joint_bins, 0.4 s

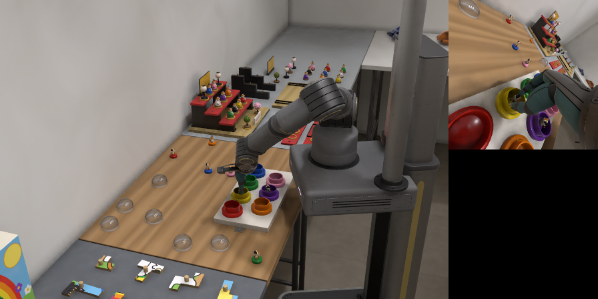R joints -74 59 -58 136 33 27 83, 331 -49 54, 0 0 -100, 0 -100 0, 9, tips 13 24 105, 13 54 105, 6 37 61. Torso joints 553. Base. Camera 418 1363 936, -2 -89 -46, -100 4 -3

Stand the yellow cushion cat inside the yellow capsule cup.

125 126 125 129 127 130 128 39 128 127 128 128 129 128 128 128 128 128 128 128 128
